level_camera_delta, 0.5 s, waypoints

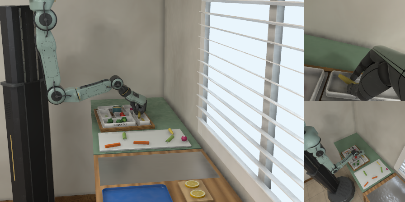R -76 686 2410, 2 92 39, 100 0 -4, 2, tips 19 41 149, 21 71 150, 8 53 80, -13 50 72. Base. Camera 743, 0 25 97, 100 0 0

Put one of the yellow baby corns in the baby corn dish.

R500501499500500500503t500498500i500501500m500500500r500499501 B500500500
